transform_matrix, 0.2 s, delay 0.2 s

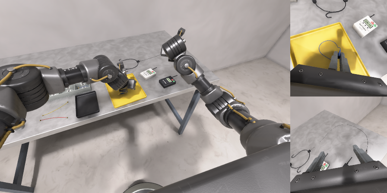R 692 -348 1025, 68 -39 -62, -50 -87 0, 88. L 661 -86 886, 54 -29 -79, -47 -88 0, 8. Camera 125 -22 1416, 62 -19 -76, -29 -96 0
right matrix: 0.533 -0.498 0.684 0.692 -0.309 -0.867 -0.391 -0.348 0.788 -0.003 -0.616 1.025; gripper: 0.088
left matrix: 0.700 -0.469 0.538 0.661 -0.369 -0.883 -0.290 -0.086 0.611 0.004 -0.791 0.886; gripper: 0.008

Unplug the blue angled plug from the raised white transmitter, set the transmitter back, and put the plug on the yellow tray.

left gripper: 0.046
